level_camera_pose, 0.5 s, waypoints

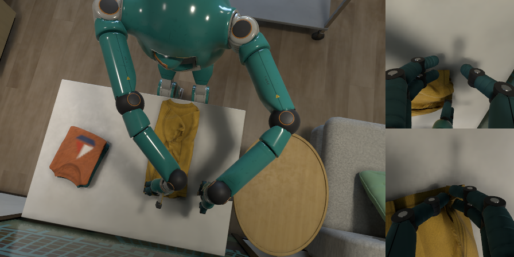R -171 1146 -17, -47 86 -18, -87 -42 26, 1, tips 0 -10 143, 12 7 144, -12 10 146. L 31 1093 -39, -18 98 -10, -17 -13 -98, 30, tips 0 24 145, 12 -23 146, -12 -23 147. Base. Camera 1179, -1 98 21, 100 1 0
R457786246453586482413458526001t500500500i500500500m500500500 L508773240482598490483487402030t500500500i500500500m500500500 B500500500

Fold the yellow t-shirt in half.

R458786246453586482413458526030t500486502i500516502m500514500
